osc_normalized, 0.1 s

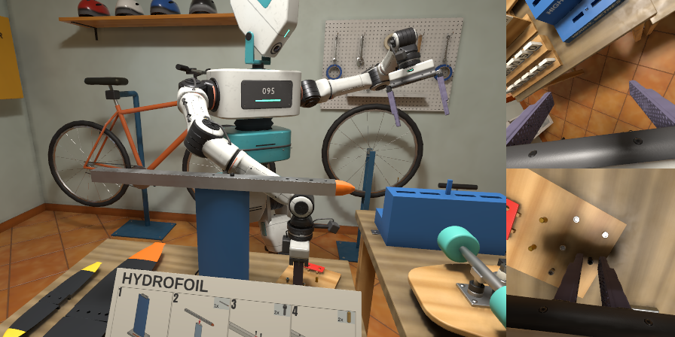R 517 -106 36, 0 0 -100, 80 -60 0, 26. L 458 392 480, 34 8 -94, -80 -50 -33, 128. Base. Camera 1102 -547 588, -86 44 -27, 46 89 1

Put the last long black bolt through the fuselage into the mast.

[0.000, 0.000, 0.000, 0.000, 0.000, 0.000, 1.00, 0.000, 0.000, 0.000, 0.000, 0.000, 0.000, -1.00, 0.000, 0.000, 0.000]
